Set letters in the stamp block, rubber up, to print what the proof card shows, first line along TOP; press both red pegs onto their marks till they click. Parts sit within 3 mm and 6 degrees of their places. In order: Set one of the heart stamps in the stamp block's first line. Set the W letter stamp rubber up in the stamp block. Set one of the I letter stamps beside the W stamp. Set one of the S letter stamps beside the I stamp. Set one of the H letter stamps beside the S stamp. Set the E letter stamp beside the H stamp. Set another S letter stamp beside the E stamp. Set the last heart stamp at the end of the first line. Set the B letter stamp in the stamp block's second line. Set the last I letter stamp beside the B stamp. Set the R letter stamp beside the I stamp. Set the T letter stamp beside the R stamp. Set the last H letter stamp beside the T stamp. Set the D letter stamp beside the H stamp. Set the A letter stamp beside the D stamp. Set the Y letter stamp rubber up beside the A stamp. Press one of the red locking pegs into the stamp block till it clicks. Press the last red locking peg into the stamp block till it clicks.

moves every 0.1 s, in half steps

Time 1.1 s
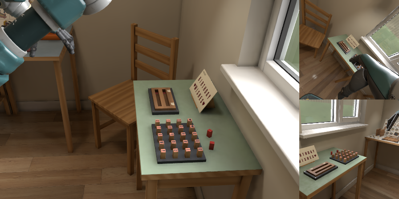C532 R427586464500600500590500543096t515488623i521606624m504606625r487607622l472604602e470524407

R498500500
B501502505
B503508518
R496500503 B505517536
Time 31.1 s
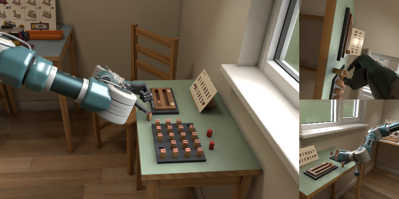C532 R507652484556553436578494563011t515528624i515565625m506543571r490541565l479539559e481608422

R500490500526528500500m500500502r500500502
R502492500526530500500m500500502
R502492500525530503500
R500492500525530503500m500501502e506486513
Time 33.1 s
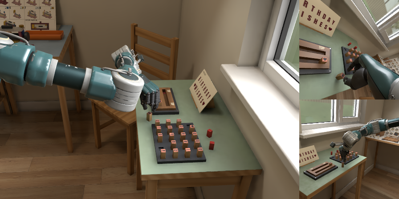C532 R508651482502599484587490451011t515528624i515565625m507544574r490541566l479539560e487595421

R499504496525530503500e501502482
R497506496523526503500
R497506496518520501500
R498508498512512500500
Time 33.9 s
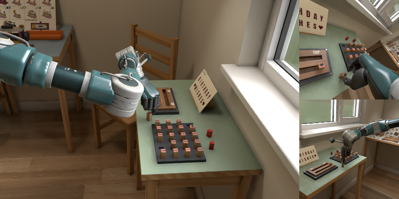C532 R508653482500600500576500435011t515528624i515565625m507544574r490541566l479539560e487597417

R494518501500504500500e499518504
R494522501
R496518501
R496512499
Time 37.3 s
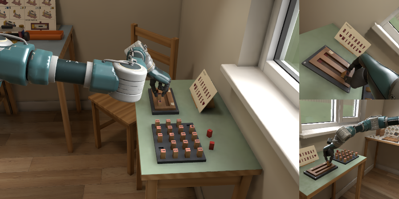C532 R519650507498600500599502512004t515533624i516559625m507545563r490542556l478542551e489589422

hold
hold
R496500499502502498500
R496502499501506496500
R496506499501508496500
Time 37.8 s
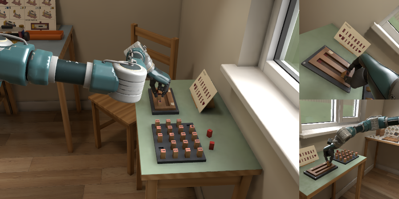C532 R519650507500600500599500510004t515533624i516559625m507545563r490542556l478542551e489589422

R498508500
R498508500
R498508500
R496508499
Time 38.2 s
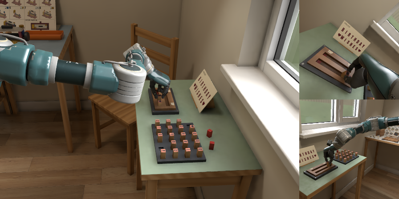C532 R519652507500600501600499508004t515533624i516559625m507545563r490542556l478542551e489590422

R497510494
R497508492
R499508490
R497506494
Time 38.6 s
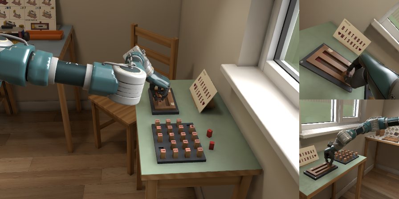C532 R519654505501600501600499508004t515533624i516559625m507545563r490542556l478542551e489591421

R497508496
R498506498
hold
hold
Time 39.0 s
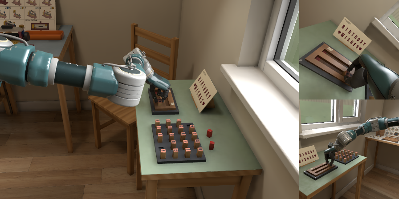C532 R519656505501600501600499508004t515533624i516559625m507545563r490542556l478542551e488592421

hold
Rt500505499i501495499r500501500
Rt500501500i500499500r500501500
Rt500499500i500501500r500499500
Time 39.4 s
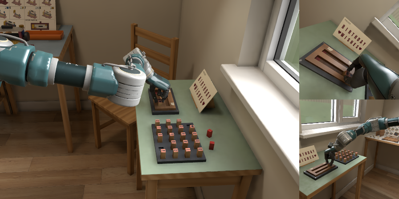C532 R519656505501600501600499508005t515532624i516560626m507545563r490543556l478542551e488592421

Rt500498500i500501500r500499500
Rt500498500i500502500
Rt500497500i499503500
Rt500498500
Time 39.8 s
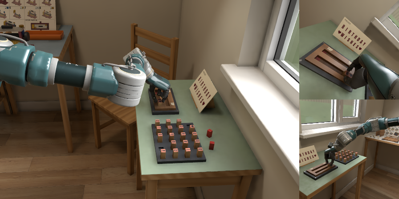C532 R519656505501600501600499508009t515530624i515562626m507545563r490542556l478542551e488592421

Rm500498503r500500503l501498502
Ri500501500m500499503r500499503l500498505
Rm499499507r500499507l500499504
R498492500i500501500m499501505l500499503
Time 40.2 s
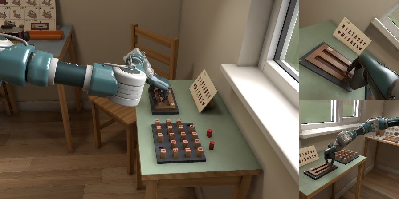C532 R519656505501600501600499508010t515529624i515565626m507543567r490541560l478540555e488592421

R498478500m500500504l500501503
R499464494m500500502r500500502l500500503
R501456480m500500502r500500502
R506460457m500500502r500500502
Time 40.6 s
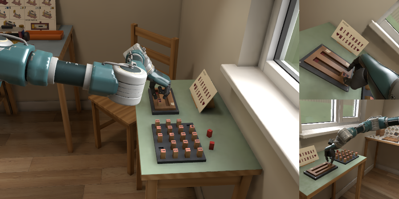C532 R520650503501600501600499508011t515529624i515565626m506543571r490540565l478540558e489589419

R512474430m500500502l501500501
R515490409m500500502e502482417
R518498398m500500502e497482408
R516502401l500499501e493480408
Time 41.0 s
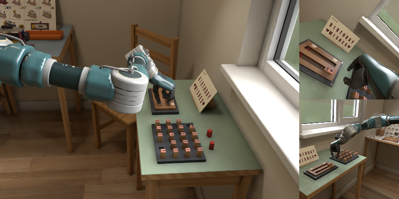C532 R523647487501600501600499508011t515529624i515565626m506543574r490540566l479540559e490585402

R517506405
R513514419498500500500
R508530444
R502540471
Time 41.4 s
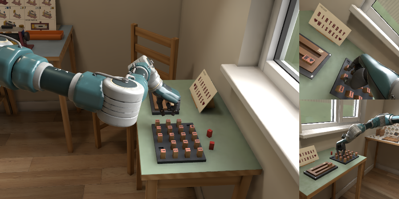C532 R526650470501600500600499508011t515529624i515565626m507543574r490540566l479539560e488584388

R499540490
R498528498500500500500
hold
hold
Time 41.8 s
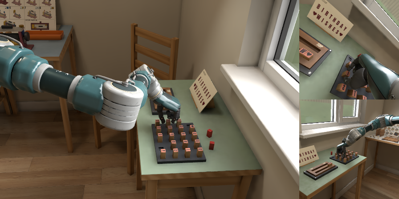C532 R526656469500600500600500508011t515529624i515565626m507543574r490540566l479539560e487586388

hold
R498498500
Rt500502500i500496500
Rt500505500i501493500
Rt500505500i501493500
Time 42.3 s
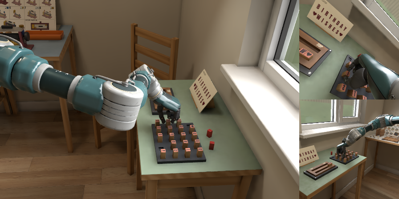C532 R527656469500600500600500508007t515531624i515562626m507543574r490540566l479539560e487586388

Rt500505500i501493500
Rt500502499i500496498
Rt501506498i501492497m500500498r500500498l500501498
R498496500t501509497i502490496m500500497r500500497l501500497
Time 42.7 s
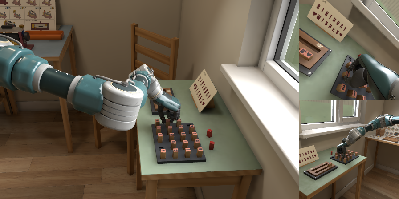C532 R527656469500600500600500508005t515532625i516559626m507543574r490540565l479539559e487586388

R498484500i501492497m500500497l501501497
R498468500i501491497m500500497r500500497l501501497
R497446507m500500497r500500497
R494434517m500500497l500500498
